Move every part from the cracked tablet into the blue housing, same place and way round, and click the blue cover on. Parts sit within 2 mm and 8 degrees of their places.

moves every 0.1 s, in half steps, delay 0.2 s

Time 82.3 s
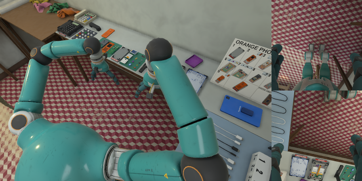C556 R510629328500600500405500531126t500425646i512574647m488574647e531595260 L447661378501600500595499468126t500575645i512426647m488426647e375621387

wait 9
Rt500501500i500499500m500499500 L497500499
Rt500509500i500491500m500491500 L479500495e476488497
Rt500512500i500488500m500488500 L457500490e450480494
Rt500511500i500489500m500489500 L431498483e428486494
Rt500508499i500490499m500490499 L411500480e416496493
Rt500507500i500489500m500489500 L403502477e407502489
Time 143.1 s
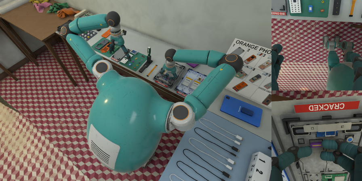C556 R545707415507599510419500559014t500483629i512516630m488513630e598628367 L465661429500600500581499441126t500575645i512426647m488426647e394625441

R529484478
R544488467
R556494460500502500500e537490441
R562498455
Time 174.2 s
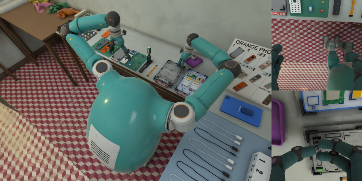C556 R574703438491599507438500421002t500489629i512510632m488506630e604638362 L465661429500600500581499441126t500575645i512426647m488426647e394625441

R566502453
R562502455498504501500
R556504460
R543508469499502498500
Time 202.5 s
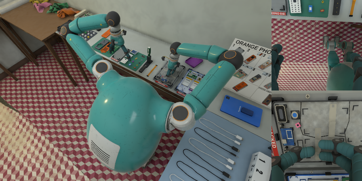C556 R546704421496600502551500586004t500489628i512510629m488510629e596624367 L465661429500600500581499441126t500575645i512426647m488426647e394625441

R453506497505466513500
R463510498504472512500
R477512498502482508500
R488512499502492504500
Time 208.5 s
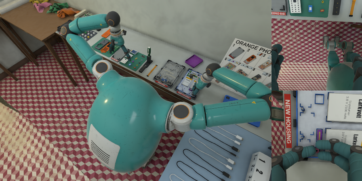C556 R582708385484598509550500586001t500490630i512506630m488509631e618630313 L465661429500600500581499441126t500575645i512426647m488426647e394625441

Rt500498500i500502500m500502500
Rt500497500i500503500m500503500
hold
Rt500499500
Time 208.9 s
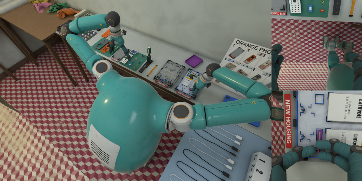C556 R582708385484598509550500587002t500489630i512507630m488509631e618630313 L465661429500600500581499441126t500575645i512426647m488426647e394625441

R500498500m500502501
R500496500m500502501
R500492500
R500488500i500501500
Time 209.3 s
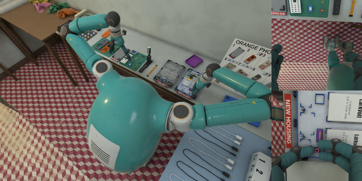C556 R582708385484598509550500587006t500487630i512509630m488511631e618630313 L465661429500600500581499441126t500575645i512426647m488426647e394625441

R500488500i500502501m500499500
hold
hold
Rt500500499
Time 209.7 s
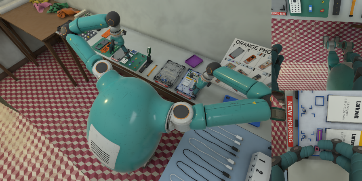C556 R582706385484598509550500587007t500487630i512510630m488512631e618629313 L465661429500600500581499441126t500575645i512426647m488426647e394625441

hold
R496496502499498498500t500498499i500502500m500502499
R490490507499492498500t500498500m500502500
R480486517501482497500i500502500m500502500e495484530
R466488526502472495500e493484548
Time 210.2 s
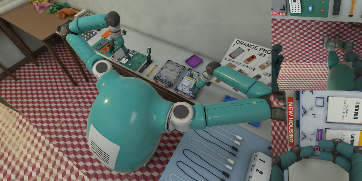C556 R581705385485599508548500588009t500486629i512512631m488512630e618629314 L465661429500600500581499441126t500575645i512426647m488426647e394625441

R453492535501462493500
R442498545503452492500
R438500550503448492500
R435500549502446490500
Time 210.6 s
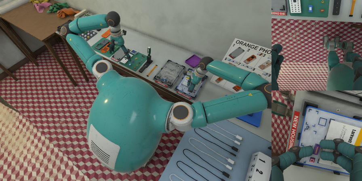C556 R572703393488599505522497598010t500486629i512513631m488513631e616626328 L465661429500600500581500441126t500575645i512426647m488426647e394625441

R435500549502446490500e469492590
R433498550504448491500e461492587
R435500549504448491500e459496582
R437500548503446492500e455502579
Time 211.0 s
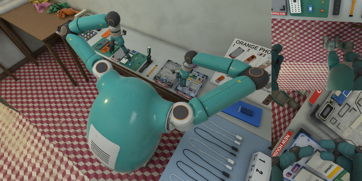C556 R557703404493600503481496598010t500486629i512513631m488513631e609625348 L465661429500600500581500441126t500575645i512426647m488426647e394625441

R435500549502446490500e450500577
R435500549504448489500e443500574
R439502547504450491500e447504563
R445504542503454492500e449508555
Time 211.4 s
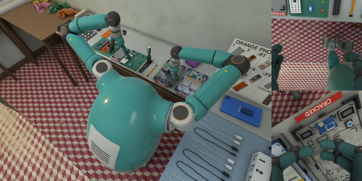C556 R543703414500600503443497582010t500486629i512513631m488513631e598625365 L465661429500600500581500441126t500575645i512426647m488426647e394625441

R455506534502462495500e456510545
R466510526503472496500e465510533
R479514515501482497500e479506520
R488512508502490499500e489504510
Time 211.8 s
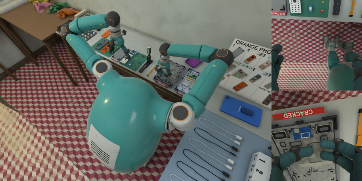C556 R533705422503600505422499562010t500486629i512513631m488513631e589627375 L465661429500600500581500441126t500575645i512426647m488426647e394625441

R495508503502496499500e497504504
hold
hold
hold
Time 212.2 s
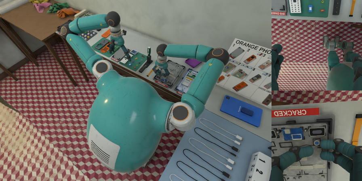C556 R532706423504600506419500559010t500486629i512513631m488513631e587628377 L465661429500600500581499441126t500575645i512426647m488426647e394625441

R501504502
R501508502498500501500
R500510500
R500510500
hold
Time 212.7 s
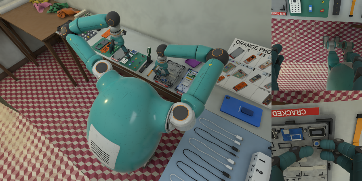C556 R532708423504600505419500559010t500486629i512513631m488513631e587629377 L465661429500600500581499441126t500575645i512426647m488426647e394625441

hold
hold
Rt500506500i500495500m500495500
hold
Ri500495500m500495500
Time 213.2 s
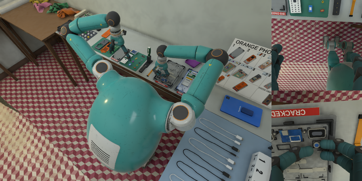C556 R532709423504600505419500559009t500487630i512512631m488512631e587629378 L465661429500600500581499441126t500575645i512426647m488426647e394625441

Rt500499500i500499500m500495500
Rt500501498i500497498m500499499
Rt500502498i500496498m500499499
R500498500t500503498i500497498
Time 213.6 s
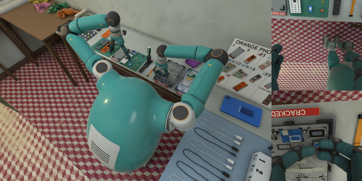C556 R532708423504600505419500559003t500489630i512511632m488507631e587629377 L465661429500600500581499441126t500575645i512426647m488426647e394625441

R500492500
R500490500i500496498
hold
hold
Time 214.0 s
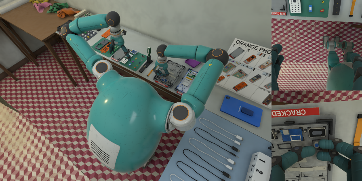C556 R532707423504600505419500559003t500489630i512511632m488507630e587629377 L465661429500600500581499441126t500575645i512426647m488426647e394625441

hold
R500492500
R504486498
R515482490
R529484478
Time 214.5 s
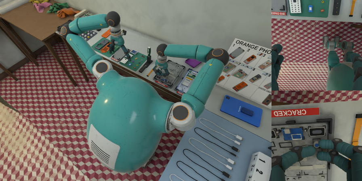C556 R532706423504600505419500559003t500489630i512511632m488507630e587628377 L465661429500600500581499441126t500575645i512426647m488426647e394625441

R545490468
R556496460
R562498455e550490443
R565498451e551490436
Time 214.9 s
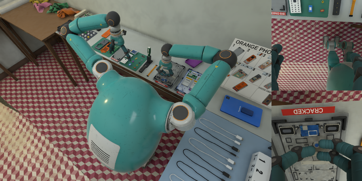C556 R541703417504600506419500559003t500489630i512511632m488507630e596626369 L465661429500600500581499441126t500575645i512426647m488426647e394625441

R565500451e551494432
R565502451
R562502455
R556504460
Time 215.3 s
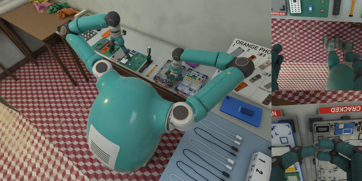C556 R555703406503600506419499559003t500489630i512511632m488507630e606625354 L465661429500600500581499441126t500575645i512426647m488426647e394625441

R545510468
R531512477
R516512487
R506510495
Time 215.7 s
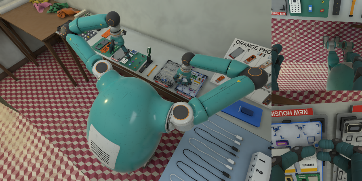C556 R565705399503600505419500559003t500489630i512511632m488507630e612627343 L465661428500600500581499441126t500575645i512426647m488426647e394625441

R502506499
hold
hold
R498504501
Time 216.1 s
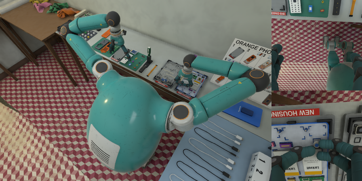C556 R566706398504600505419500559003t500489630i512511632m488507630e613628342 L465661429500600500581499441126t500575645i512426647m488426647e394625441

R499508503
R501510502
R500508500
R500506500
hold
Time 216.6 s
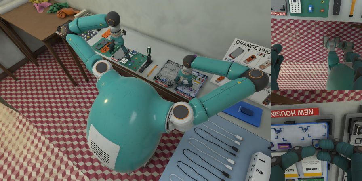C556 R566708399504600505419500559003t500489630i512511632m488507630e613629343 L465661429500600500581499441126t500575645i512426647m488426647e394625441

hold
R500500500
Rt500502499i500497498
Rt500501500i500499500
Rt500499500i500501500m500501500
Rt500497500i500503500m500503500
Rt500496500i500504500m500504500
Rt500498500i500502500m500505501
hold
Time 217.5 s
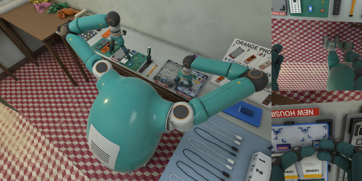C556 R566708399504600505419500559008t500487630i512513632m488509630e613629343 L465661429500600500581499441126t500575645i512426647m488426647e394625441

Ri500499499
hold
R500496500m500501500
R500492500
R500488500
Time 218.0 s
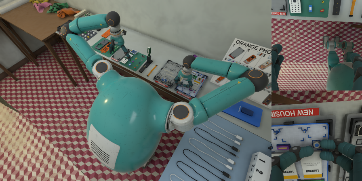C556 R566708399504600505419500559010t500486630i512514631m488512631e613629343 L465661429500600500581499441126t500575645i512426647m488426647e394625441

R500488500e496486497
R500492500
hold
hold
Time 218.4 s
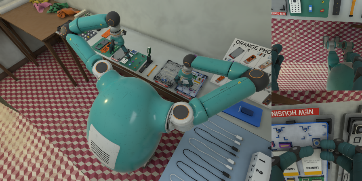C556 R566706399504600505419500559010t500486630i512513631m488513631e612626343 L465661429500600500581499441126t500575645i512426647m488426647e394625441

R488506504499500512500
R479510506497500521500
R485512505498500514500
R494512501
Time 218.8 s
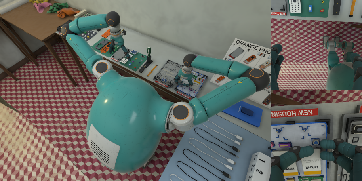C556 R564707399498600505419496559010t500486630i512513631m488513631e613628342 L465661429500600500581499441126t500575645i512426647m488426647e394625441

R498512501
R500516500
R499514498t500499501
R497512499
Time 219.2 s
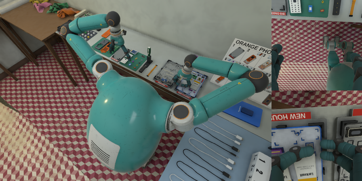C556 R563709400494600505419493559009t500487628i512513631m488513631e613630343 L465661428500600500581499441126t500575645i512426647m488426647e394625441

Rt500498504
Rt500497504
Rt500497505
R500508500
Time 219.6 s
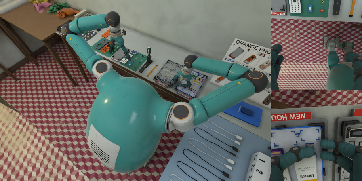C556 R563709399494600505419493559009t500487627i512513631m488513631e613630343 L465661428500600500581499441126t500575645i512426647m488426647e394625441

R500502500t500496506
R500494500
R500488500
R500484500t500497503
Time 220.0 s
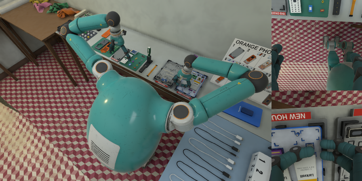C556 R563708400494600504419493559010t500487629i512513631m488513631e613630343 L465661428500600500581499441126t500575645i512426647m488426647e394625441

R500488500t500500499
Rt500502497
hold
hold
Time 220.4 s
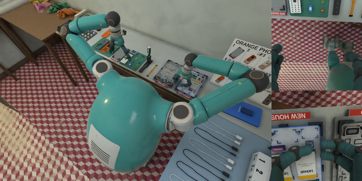C556 R563706400494600504419493559012t500484632i512513631m488513631e613629342 L465661429500600500581499441126t500575645i512426647m488426647e394625441

R496494502498506501500t500498499i500502500m500503500
R491488505498512501500
R480486510500524500500m500502500
R473490514500536500500
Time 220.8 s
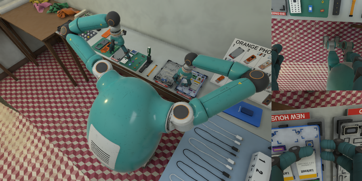C556 R562704400494600504422493562014t500484629i512515631m488515631e612628343 L465661429500600500581499441126t500575645i512426647m488426647e394625441

R464496518497546499500e479484538
R459498521497554499500e472482546
R456500520497558499500e470486547
R457500522497558499500e471488544
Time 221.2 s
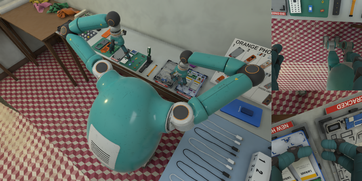C556 R554703404496600504447494584015t500483629i512515631m488515631e608625351 L465661429500600500581500441126t500575645i512426647m488426647e394625441

R457500522498558501500e466488544
R457500522498558501500
R457500522497558499500
R457500522497558499500
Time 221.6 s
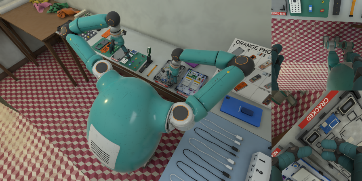C556 R545703408498600504488496599015t500483629i512515631m488515631e601622360 L465661429500600500581500441126t500575645i512426647m488426647e394625441

R457500522498558501500
R457500522498558501500e458490537
R461502520497554499500e457490535
R464506518497546499500e464494530
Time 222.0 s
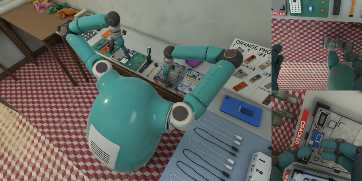C556 R536703413499600502531498595015t500483629i512515631m488515631e592621369 L465661429500600500581500441126t500575645i512426647m488426647e394625441

R473510514498536501500e475500522
R482512509500526500500e485504514
R491514505500514500500e491504509
R496512502
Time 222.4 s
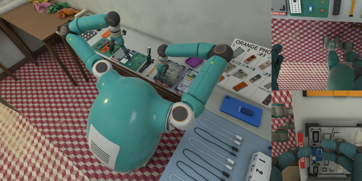C556 R530705416500600500557500582015t500483629i512515631m488515631e586621375 L465661429500600500581500441126t500575645i512426647m488426647e394625441

hold
R500502500500500500500
hold
R500500500
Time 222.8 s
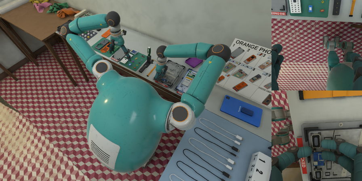C556 R529707417500600500559500581015t500483629i512515631m488515631e585621375 L465661429500600500581499441126t500575645i512426647m488426647e394625441

hold
R499506498
R499510498499500503500
R499510498
R500508500
hold
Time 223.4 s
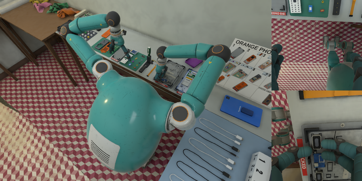C556 R529708416499600500559501581015t500483629i512515631m488515631e586622376 L465661429500600500581499441126t500575645i512426647m488426647e394625441

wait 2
Rt500503500i500497500m500497500
Rt500502499i500499499m500499499
Rt500503499i500498499m500498499
Rt500504500i500496500m500496500
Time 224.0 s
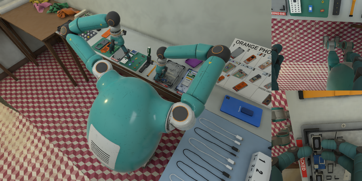C556 R529709416499600500559501581013t500484629i512514631m488514631e586623376 L465661429500600500581499441126t500575645i512426647m488426647e394625441

Rt500501500i500499500m500499500
Rt500501499i500498499m500499499
Rt500502498i500496498m500499499
R500498500t500502499
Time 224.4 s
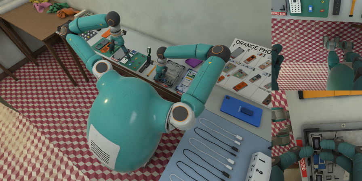C556 R529709416499600500559501581009t500486629i512514631m488512630e586622376 L465661429500600500581499441126t500575645i512426647m488426647e394625441

R501492502
R501492502m500499500
R500496500i500497499
hold
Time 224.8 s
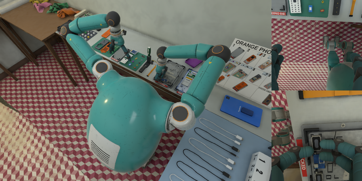C556 R529708416499600500559501581009t500486629i512513631m488511629e586622376 L465661429500600500581499441126t500575645i512426647m488426647e394625441

hold
R500492500
R502484499
R513480491
